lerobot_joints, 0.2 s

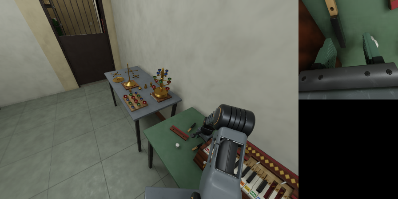R joints 24 48 97 0 34 -143, 498 -194 54, 0 -1 -100, 87 49 0, 53. Torso joints 472. Base. Camera 26 171 792, 78 4 -62, 5 -100 0
{"j1.pos": 23.8, "j2.pos": 48.1, "j3.pos": 97.2, "j4.pos": -0.5, "j5.pos": 34.4, "j6.pos": -142.6, "grip.pos": 57, "t1.pos": 472.0, "forward.pos": 0.0, "left.pos": 0.0, "turn_left.pos": 0.0}

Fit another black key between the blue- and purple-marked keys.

{"j1.pos": 23.1, "j2.pos": 50.3, "j3.pos": 98.3, "j4.pos": -0.5, "j5.pos": 30.9, "j6.pos": -141.9, "grip.pos": 57, "t1.pos": 472.0, "forward.pos": 0.0, "left.pos": 0.0, "turn_left.pos": 0.0}
